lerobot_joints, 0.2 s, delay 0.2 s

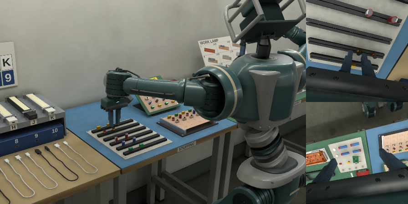R joints 126 76 -89 120 -63 116 -130, 311 -332 309, 0 0 -100, 0 100 0, 110. L joints 92 41 -106 77 -85 76 -145, 546 270 45, 0 0 -100, -1 100 0, 23. Torso joints 351. Base. Camera -688 1099 732, 71 -60 -37, -64 -77 3
{"right_j1.pos": 125.9, "right_j2.pos": 75.9, "right_j3.pos": -89.0, "right_j4.pos": 119.5, "right_j5.pos": -62.8, "right_j6.pos": 115.8, "right_j7.pos": -129.9, "right_grip.pos": 100, "left_j1.pos": 91.8, "left_j2.pos": 41.4, "left_j3.pos": -106.0, "left_j4.pos": 77.0, "left_j5.pos": -85.3, "left_j6.pos": 76.0, "left_j7.pos": -144.9, "left_grip.pos": 21, "t1.pos": 351.3, "forward.pos": 0.0, "left.pos": 0.0, "turn_left.pos": 0.0}

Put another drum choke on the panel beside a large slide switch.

{"right_j1.pos": 125.9, "right_j2.pos": 75.8, "right_j3.pos": -89.0, "right_j4.pos": 119.5, "right_j5.pos": -62.8, "right_j6.pos": 115.8, "right_j7.pos": -129.9, "right_grip.pos": 100, "left_j1.pos": 91.5, "left_j2.pos": 41.6, "left_j3.pos": -106.1, "left_j4.pos": 76.8, "left_j5.pos": -85.6, "left_j6.pos": 75.7, "left_j7.pos": -145.1, "left_grip.pos": 21, "t1.pos": 351.3, "forward.pos": -0.1, "left.pos": 0.1, "turn_left.pos": 0.0}
